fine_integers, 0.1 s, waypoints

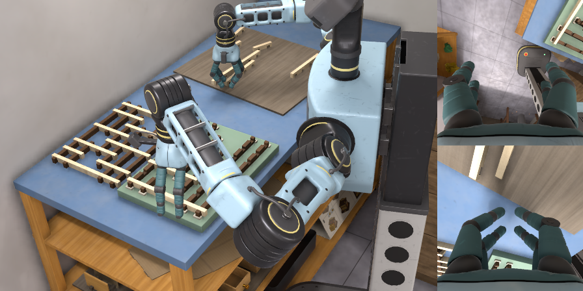R 437 -442 867, 1 1 -100, -100 -6 -1, 14, tips 19 -15 131, 19 15 131, -19 15 131, -19 -15 131. L 342 329 1086, 0 0 -100, 0 -100 0, 112, tips 19 65 131, 19 -65 131, -19 -65 131, -19 65 131. Base. Camera -12 1232 1911, 23 -77 -60, -97 -24 -6
43656,-44156,86652,-22780,21427,93,1429,1867,-1548,13118,1857,1500,13074,-1857,1495,13076,-1857,-1520,13083,34159,32885,108600,31414,4,-41,11170,1857,6505,13108,1857,-6500,13111,-1857,-6500,13111,-1857,6505,13108,0,0,0

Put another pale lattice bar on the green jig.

43370,-51087,86691,-20265,23934,-55,1459,1867,-1570,13125,1857,1537,13086,-1857,1532,13088,-1857,-1556,13094,34192,32925,108581,31419,-7,-37,11170,1857,6510,13104,1857,-6507,13104,-1857,-6507,13105,-1857,6614,13101,79,0,-8
